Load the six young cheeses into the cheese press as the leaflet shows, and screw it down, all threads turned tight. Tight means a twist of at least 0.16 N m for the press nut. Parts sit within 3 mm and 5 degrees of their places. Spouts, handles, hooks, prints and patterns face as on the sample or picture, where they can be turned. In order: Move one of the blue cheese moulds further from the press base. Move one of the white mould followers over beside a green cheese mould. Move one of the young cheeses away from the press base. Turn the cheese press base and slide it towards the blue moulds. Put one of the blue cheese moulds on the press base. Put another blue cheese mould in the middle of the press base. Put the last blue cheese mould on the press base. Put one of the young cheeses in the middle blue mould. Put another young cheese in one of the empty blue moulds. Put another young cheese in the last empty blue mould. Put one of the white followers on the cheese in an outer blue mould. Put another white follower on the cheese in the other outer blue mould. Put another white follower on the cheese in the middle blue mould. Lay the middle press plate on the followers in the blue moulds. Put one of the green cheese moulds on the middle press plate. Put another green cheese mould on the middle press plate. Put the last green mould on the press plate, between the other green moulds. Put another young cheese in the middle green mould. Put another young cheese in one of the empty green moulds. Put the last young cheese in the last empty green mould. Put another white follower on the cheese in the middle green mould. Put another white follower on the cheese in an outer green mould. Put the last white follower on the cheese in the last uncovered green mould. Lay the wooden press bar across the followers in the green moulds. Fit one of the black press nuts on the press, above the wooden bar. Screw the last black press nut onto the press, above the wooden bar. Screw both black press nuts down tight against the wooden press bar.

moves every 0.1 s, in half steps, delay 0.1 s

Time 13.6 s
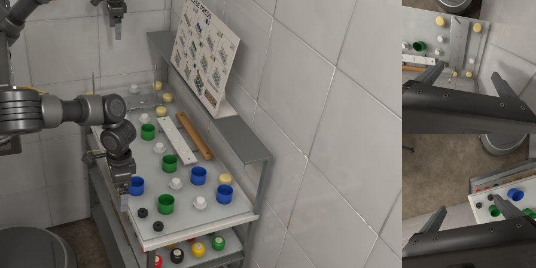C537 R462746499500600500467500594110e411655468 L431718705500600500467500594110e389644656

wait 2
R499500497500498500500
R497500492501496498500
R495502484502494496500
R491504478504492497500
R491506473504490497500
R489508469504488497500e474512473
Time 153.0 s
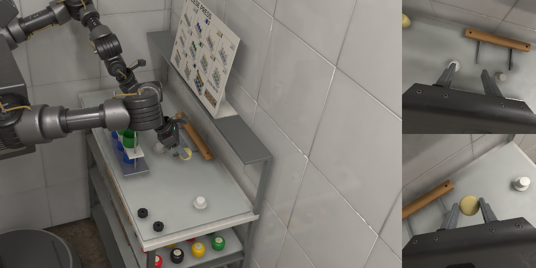C537 R506772591559580503505501400046e472684540 L468767659548584526547500412059e401683685

R398444528500526500500e427382620 L504546613502452496500
R397448525499528502500e417396612 L506546614505454496500
R396450523499528502500e409410601 L508542615507456495500
R394456517499526502500e404420590 L510534616507458495500
R394466508499524502500e407432575 L513526615510460494500
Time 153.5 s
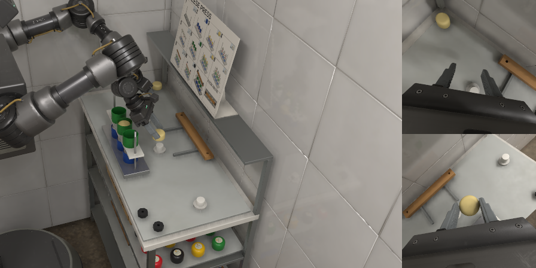C537 R480759597559580490482501402046e451659566 L470778689536581546579500439059e403694689

R403478497498516504500e428454553 L514520616510462494500
R421490491498508504500 L515518614512464495500
R449502489499504502500 L517516615512470495500
R473510495 L518514609511476497500
R488508498 L515510596508484497500
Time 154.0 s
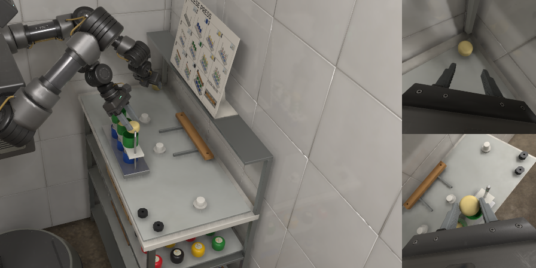C537 R461755596557581484473500404046e440652575 L473783719522575562594500467059e406705687

L512510576505492498500
L507508551504498497500e496530507
R498500499 L505508525
L503504511
hold
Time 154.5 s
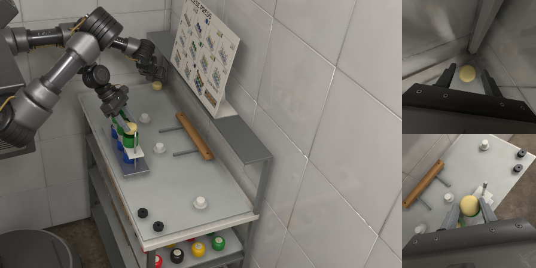C537 R460756596557581484472500404046e440652575 L475786734519573566596500472059e406712687

R500500500
hold
hold
R500508500 L500508500
R500518500 L501518498
R502528501 L501530498e499526502
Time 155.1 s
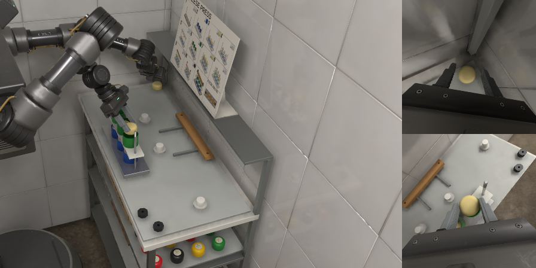C537 R460757596557581484472500404046e441654576 L475787734519573566596500472059e406714686

R501532503 L501534498e498530499
R499526502 L498530499
R500516500 L500518500
hold
hold
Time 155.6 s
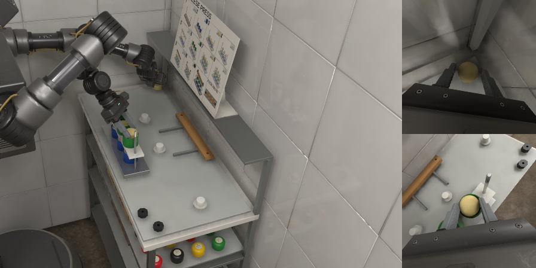C537 R460763597557581484472500404046e442658580 L475794734519573566596500472059e406719686

hold
R498504499499500502504 L500500500500500500497
L500500500500500500496
hold
hold
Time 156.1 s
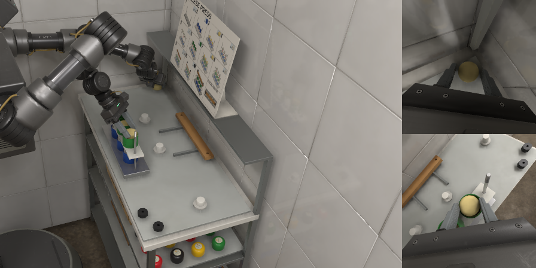C537 R460763597557581484472501404049e442658580 L475793734519573566596500472055e406719686

R500504500 L501500498500500500497
hold
L500500500500500500497
hold
L500500500500500500497
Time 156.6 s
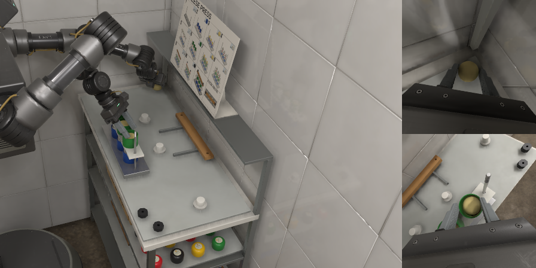C537 R460763597557581484472500404050e442658580 L475793734519573566596500472049e406719686

hold
L500500500500500500497
hold
R500502500
R500492500 L500490500
R503482499 L500478496
R512474499 L495460479500502500500
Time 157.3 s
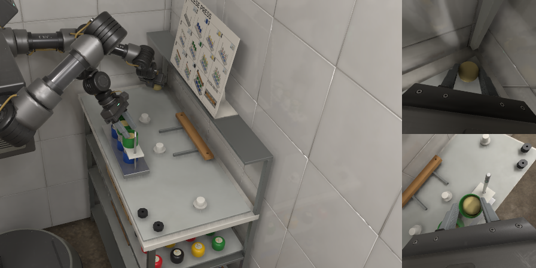C537 R460762597556581484472500404050e442657579 L475792734519573566596500472046e406717687

R525474499 L486450457500506500500
R551486502502500505500 L479442433500514500500
R575502503503500511497e544512442 L473444414499520502500
R596518502505500516500e555526434 L471444404499528502500e476424524
R604528500507500517500e563538431 L471448399500532500500e479416510
